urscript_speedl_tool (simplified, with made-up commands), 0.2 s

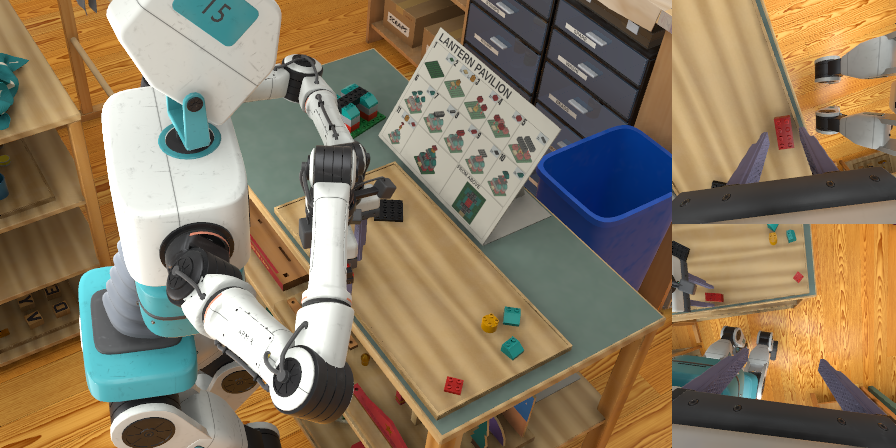R 19 1083 940, 0 100 0, 25 0 -97, 128. L 51 1345 1261, 0 100 0, -94 0 -33, 55. Base. Camera 2146, 2 70 71, 100 -3 0

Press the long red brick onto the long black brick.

right: speedl(in_tool([0.000, 0.000, 0.000, 0.00, 0.00, 0.00]), a=5)
right: rq_move(0)
left: speedl(in_tool([0.000, 0.000, 0.002, 0.00, 0.00, 0.00]), a=5)
left: rq_move(145)
set_base([0.000, 0.000, 0.00])
